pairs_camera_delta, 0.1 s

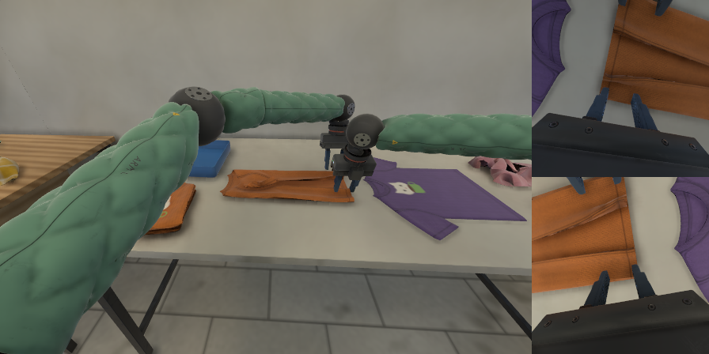R 252 34 686, 1 72 70, 100 1 -3, 40. L 255 -41 804, 0 93 38, -100 -1 3, 40. Base. Camera 442, 0 -85 -53

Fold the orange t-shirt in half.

R: position x=+2 y=+3 z=+2 rotation rx=+0.1 ry=-0.1 rz=+0.0 | L: position x=+1 y=+4 z=+1 | base forward=+0 left=+0 turn_left=+0.0
